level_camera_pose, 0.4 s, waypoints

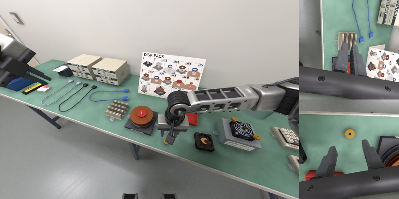R 87 436 205, 0 100 -1, -100 0 7, 48. L -351 190 278, 0 88 48, 42 -44 80, 6. Base. Head 0 46. Camera 534, 0 72 70, 100 0 0
R522609301500600499400500507048 L412548320500588548542456580006 B500500500 E500500

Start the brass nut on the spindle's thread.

R521629301500600500400500507048 L412548320500588548542456580008
